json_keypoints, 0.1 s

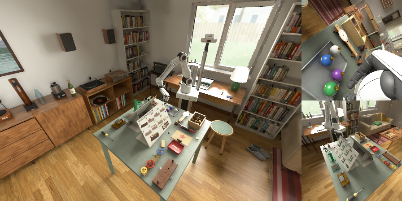R 462 -210 113, 38 -9 -92, 31 95 4, 3, tips 21 48 177, 22 84 179, 9 62 105, -14 57 94, -30 55 84. Base. Camera 1767 191 1064, -76 -34 -56, -40 92 -1
{"arm": {"points": [416.7, -199.7, 223.0, 458.6, -221.1, 112.1, 465.8, -198.9, 112.9], "thumb": [21.1, 48.3, 176.9], "index": [22.2, 83.9, 178.5], "middle": [8.7, 62.0, 105.4], "ring": [-14.1, 57.4, 93.9], "little": [-30.1, 55.3, 84.4]}, "base": [0.0, 0.0, 0.000]}

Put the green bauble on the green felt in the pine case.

{"arm": {"points": [417.3, -192.0, 207.5, 459.3, -213.2, 96.6, 466.4, -191.4, 97.4], "thumb": [21.2, 48.2, 176.9], "index": [22.7, 84.7, 178.6], "middle": [9.1, 62.0, 105.6], "ring": [-14.3, 57.6, 93.2], "little": [-29.6, 55.3, 84.3]}, "base": [-0.1, 0.0, 0.000]}
